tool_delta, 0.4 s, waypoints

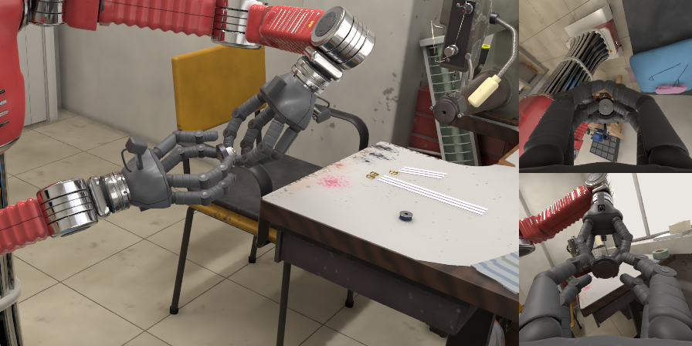R -33 433 1002, 89 -22 40, 45 29 -84, 45, tips 18 -31 147, 18 31 147, -18 30 147, -18 -30 146. L 4 434 1023, -58 81 -7, 45 25 -86, 0, tips 18 4 146, 18 -9 146, -18 -17 147, -18 19 146. Camera 608, 3 41 91, 100 -7 0

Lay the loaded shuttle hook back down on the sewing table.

R496501459500500500499t500500500i500499500m500500500r500499501 L553494457495519508501t500497499i500503498m500505499r500495499
